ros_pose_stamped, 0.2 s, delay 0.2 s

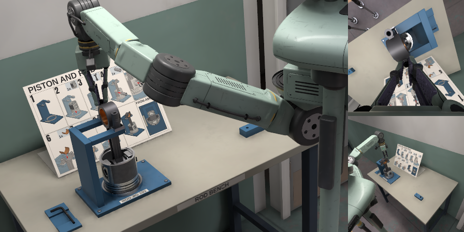R 759 122 1050, 0 0 -100, 80 60 0, 11. Base. Camera -239 1142 1711, 53 -71 -47, -83 -54 -11
pose: {position: {x: 0.7586, y: 0.1216, z: 1.0501}, orientation: {x: -0.450, y: -0.893, z: -0.001, w: 0.000}}
gripper: {position: 0.0108}
base: {forward: 0.0000, left: 0.0000, turn_left: 0.000}

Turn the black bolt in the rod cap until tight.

pose: {position: {x: 0.7584, y: 0.1220, z: 1.0500}, orientation: {x: -0.773, y: -0.635, z: 0.002, w: -0.002}}
gripper: {position: 0.0000}
base: {forward: 0.0000, left: -0.0002, turn_left: 0.000}
